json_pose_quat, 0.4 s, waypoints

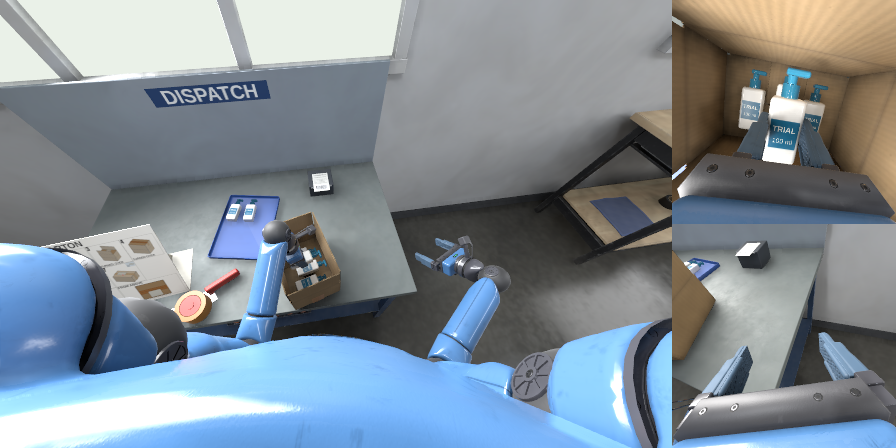R 492 -291 152, 63 53 -57, 65 -76 0, 94. L 418 171 123, 10 -17 -98, -87 -49 0, 43. Base. Camera 100 8 892, 53 6 -85, 11 -99 0
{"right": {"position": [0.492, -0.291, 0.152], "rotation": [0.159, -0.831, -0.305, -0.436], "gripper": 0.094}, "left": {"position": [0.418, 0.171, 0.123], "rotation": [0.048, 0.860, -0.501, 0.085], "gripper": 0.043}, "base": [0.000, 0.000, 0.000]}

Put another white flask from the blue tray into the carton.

{"right": {"position": [0.491, -0.291, 0.152]}, "left": {"position": [0.417, 0.171, 0.059], "rotation": [0.048, 0.860, -0.501, 0.082], "gripper": 0.034}}
